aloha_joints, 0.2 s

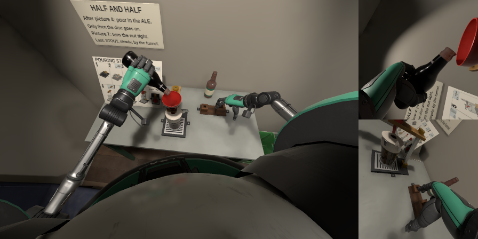R joints -28 47 11 111 64 -51 -29, 351 -348 153, -1 1 -100, 87 50 -1, 96, tips 15 -11 123, 23 102 125, 7 104 125, -10 41 66, -22 39 59. L joints 4 27 -32 118 -12 -8 -5, 494 20 371, 92 -17 -34, -12 73 -67, 48, tips 17 -16 124, 21 -79 126, 4 -80 125, -13 -81 121, -27 -89 109. Torso joints 412. Base. Head -14 60. Camera 68 -16 704, 47 -12 -87, -24 -97 0
[0.063, 0.473, -0.557, 2.061, -0.212, -0.146, -0.084, 0.50, 0.017, -0.016, 0.124, 0.021, -0.079, 0.126, 0.004, -0.080, 0.125, -0.013, -0.081, 0.121, -0.027, -0.089, 0.109, -0.484, 0.824, 0.192, 1.936, 1.118, -0.889, -0.500, 1.00, 0.015, -0.011, 0.123, 0.023, 0.102, 0.125, 0.007, 0.104, 0.125, -0.010, 0.041, 0.066, -0.022, 0.039, 0.059, 0.412, 0.000, 0.000, 0.000, -0.240, 1.054]

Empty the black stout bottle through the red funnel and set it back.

[0.062, 0.469, -0.558, 2.060, -0.221, -0.142, -0.091, 0.35, 0.018, -0.052, 0.113, 0.020, -0.056, 0.121, 0.004, -0.067, 0.122, -0.013, -0.077, 0.121, -0.027, -0.088, 0.110, -0.485, 0.823, 0.193, 1.936, 1.119, -0.888, -0.500, 1.00, 0.016, -0.011, 0.123, 0.024, 0.104, 0.125, 0.006, 0.105, 0.125, -0.010, 0.041, 0.066, -0.021, 0.039, 0.059, 0.412, 0.000, 0.000, 0.000, -0.239, 1.051]
